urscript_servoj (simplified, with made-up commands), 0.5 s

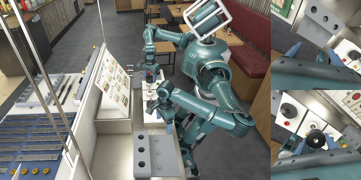R joints 106 12 -92 103 106 -88 43, 363 22 251, 0 -1 -100, 73 -68 0, 57. L joints 111 91 -95 121 -82 104 -129, 323 411 251, 0 1 -100, 35 -94 -1, 90. Torso joints 424. Base. Camera 418 992 913, 4 -79 -61, -100 0 -6
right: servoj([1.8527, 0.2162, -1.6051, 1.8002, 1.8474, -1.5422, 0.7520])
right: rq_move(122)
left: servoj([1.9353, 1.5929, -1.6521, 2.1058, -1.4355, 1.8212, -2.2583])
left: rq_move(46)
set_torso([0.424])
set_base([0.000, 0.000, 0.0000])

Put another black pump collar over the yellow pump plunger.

right: servoj([1.8198, 0.1580, -1.6173, 1.7430, 1.8147, -1.5290, 0.6800])
right: rq_move(145)
left: servoj([1.9353, 1.5940, -1.6519, 2.1058, -1.4349, 1.8210, -2.2590])
